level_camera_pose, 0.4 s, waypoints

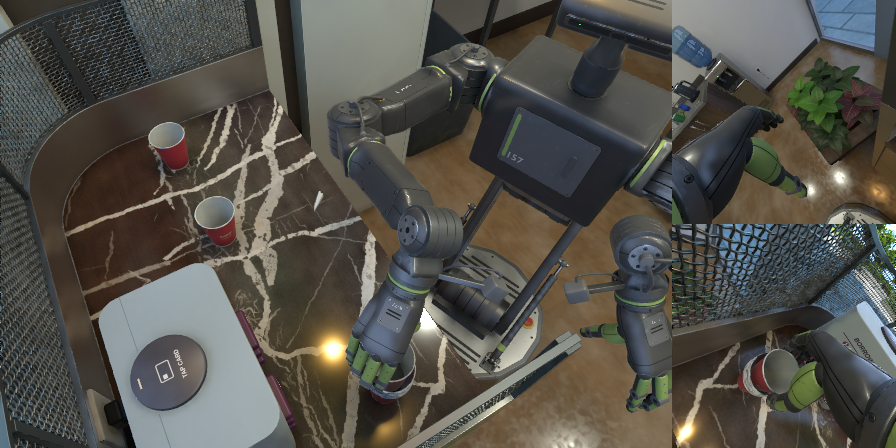R 76 713 230, 0 100 1, -50 1 -87, 69, tips 14 6 124, 21 91 125, 4 89 125, -12 85 122, -28 86 109. L 415 738 221, 0 100 2, -36 -2 93, 96, tips 15 13 123, 21 -106 124, 4 -106 125, -12 -107 121, -28 -104 102. Base. Camera 1822, -1 84 55, 100 1 0
R519678308500600501450501413069t500500500i500500500m500500500r500500500l500500500 L604685305500600502464498593096t500500500i500500500m500500500r500500500l500500500 B500500500

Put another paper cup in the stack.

R504675322500600500445500417096t501481499i500515499m500517500r500519500l500517494 Lt500501500
